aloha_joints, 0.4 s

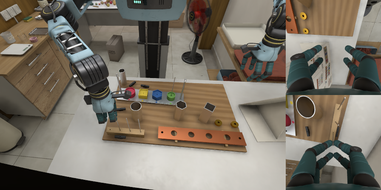R joints 74 17 -82 65 75 -86 31, 561 -87 157, 0 0 -100, 96 27 0, 0, tips 19 -9 131, 19 8 131, -19 7 130, -19 -8 130. L joints 90 112 -101 126 -97 81 -159, 295 451 194, 0 0 -100, -100 -10 0, 55, tips 18 36 130, 19 -36 131, -19 -36 131, -19 36 131. Torso joints 785. Base. Camera 816 97 608, -63 -14 -76, -16 99 -4
[1.568, 1.946, -1.767, 2.202, -1.690, 1.408, -2.776, 0.50, 0.018, 0.036, 0.130, 0.019, -0.036, 0.131, -0.019, -0.036, 0.131, -0.019, 0.036, 0.131, 1.297, 0.301, -1.431, 1.129, 1.306, -1.508, 0.550, 0.00, 0.019, -0.009, 0.131, 0.019, 0.008, 0.131, -0.019, 0.007, 0.130, -0.019, -0.008, 0.130, 0.785, 0.000, 0.000, 0.000]

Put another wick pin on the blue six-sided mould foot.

[1.568, 1.947, -1.767, 2.203, -1.690, 1.408, -2.777, 0.50, 0.018, 0.036, 0.130, 0.019, -0.036, 0.131, -0.019, -0.036, 0.131, -0.019, 0.036, 0.131, 1.329, 0.312, -1.429, 1.153, 1.331, -1.536, 0.560, 0.00, 0.019, -0.007, 0.131, 0.019, 0.004, 0.131, -0.019, 0.007, 0.131, -0.019, -0.007, 0.130, 0.785, 0.000, 0.000, 0.000]
